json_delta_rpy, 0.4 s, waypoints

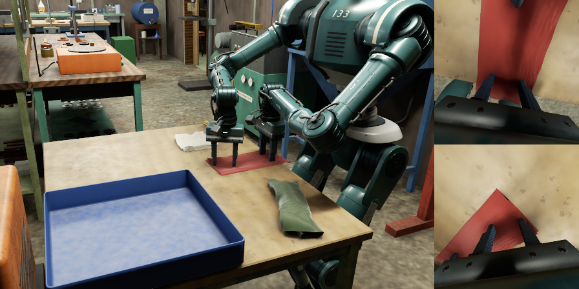R 403 -58 15, 0 -1 -100, 87 -50 0, 50. L 247 -63 14, 1 0 -100, 2 -100 0, 50. Base. Camera 873 958 518, -37 -85 -37, -92 40 2

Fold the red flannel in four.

{"right": {"position": {"x": -1.2, "y": -1.7, "z": 7.1}, "rotation": {"roll": 0.1, "pitch": 0.4, "yaw": -0.5}, "grip": 0.41}, "left": {"position": {"x": 0.0, "y": 0.1, "z": 5.1}, "rotation": {"roll": -0.3, "pitch": 0.4, "yaw": 0.1}, "grip": 0.39}, "base": {"forward": 0.2, "left": 0.0, "turn_left": 0.0}}
